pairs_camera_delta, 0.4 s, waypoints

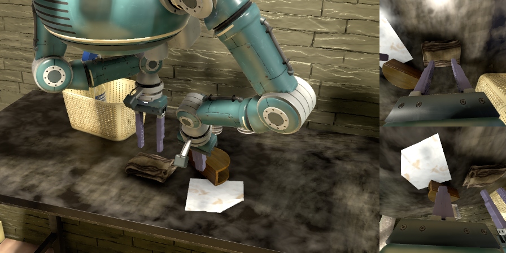R 26 94 1166, 8 55 83, -87 -37 33, 0. L -102 47 1240, -2 89 45, -92 -19 34, 44. Camera 682, 1 -89 -45

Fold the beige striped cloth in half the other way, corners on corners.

R: position x=+1 y=+0 z=-2 rotation rx=-0.2 ry=+0.0 rz=+0.3 | L: position x=-2 y=+0 z=+0 rotation rx=+0.2 ry=+0.1 rz=-0.2
